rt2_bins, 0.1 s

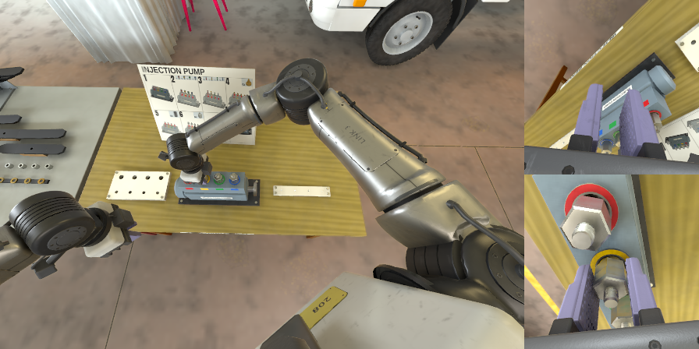R 523 -1 182, 0 1 -100, 75 -66 0, 28. L 424 204 319, 0 0 -100, 100 -2 0, 20. Base. Camera 207 -33 791, 31 -22 -93, -57 -82 0

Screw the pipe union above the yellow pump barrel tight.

0 128 129 128 128 128 89 255 128 128 128 128 128 128 201 128 128 128
